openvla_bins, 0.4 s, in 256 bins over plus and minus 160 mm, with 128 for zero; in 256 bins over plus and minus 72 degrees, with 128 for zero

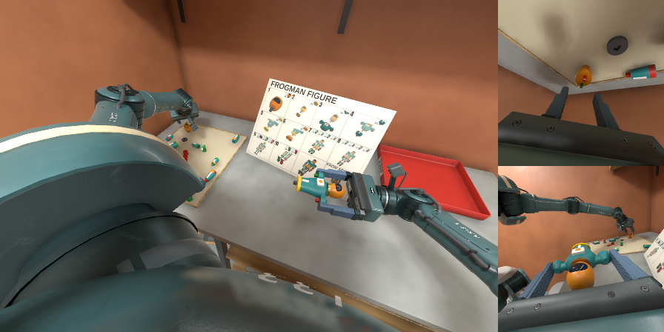R 181 55 474, -98 -18 11, 20 -68 71, 102. L -292 -212 884, -25 11 96, -92 27 -27, 46. Base. Head 47 44. Camera 527, 0 -72 -69

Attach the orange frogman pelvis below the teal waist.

128 128 128 128 128 128 213 128 135 136 128 128 128 107 128 128 128 128 128
